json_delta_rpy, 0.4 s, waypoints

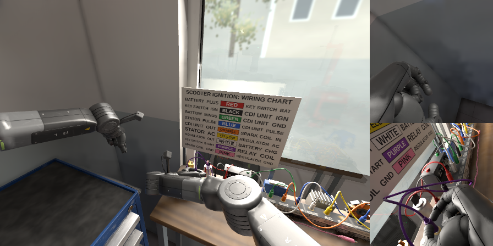R 631 -73 57, 84 -33 -43, -37 -93 -1, 1, tips 20 35 107, 19 57 107, 7 45 63, -10 43 56, -22 41 51. L 634 235 179, 3 -8 -100, -93 -36 0, 6, tips 18 -32 106, 18 -63 108, 7 -44 74, -10 -40 66, -22 -39 60. Base. Camera 113 -1 548, 90 -3 -43, -3 -100 0

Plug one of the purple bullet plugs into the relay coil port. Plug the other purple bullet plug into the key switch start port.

{"right": {"position": {"x": -0.7, "y": 3.8, "z": -10.8}, "rotation": {"roll": 0.3, "pitch": 0.3, "yaw": 0.2}, "grip": 0.00, "thumb": {"thumb_x": 0.7, "thumb_y": 18.8, "thumb_z": -11.9}, "index": {"index_x": 4.0, "index_y": -17.0, "index_z": -11.7}, "middle": {"middle_x": 0.0, "middle_y": 0.0, "middle_z": -0.1}, "ring": {"ring_x": -0.2, "ring_y": 0.3, "ring_z": 0.5}, "little": {"little_x": 0.4, "little_y": 0.0, "little_z": 0.1}}, "left": {"position": {"x": 0.3, "y": -0.2, "z": -0.1}, "thumb": {"thumb_x": 0.3, "thumb_y": -0.7, "thumb_z": -0.1}, "index": {"index_x": -0.1, "index_y": 0.8, "index_z": 0.1}, "middle": {"middle_x": 0.0, "middle_y": -0.4, "middle_z": -0.7}, "ring": {"ring_x": -0.1, "ring_y": 0.0, "ring_z": -0.2}, "little": {"little_x": 0.2, "little_y": 0.0, "little_z": 0.0}}, "base": {"forward": -0.1, "left": 0.0, "turn_left": 0.0}}
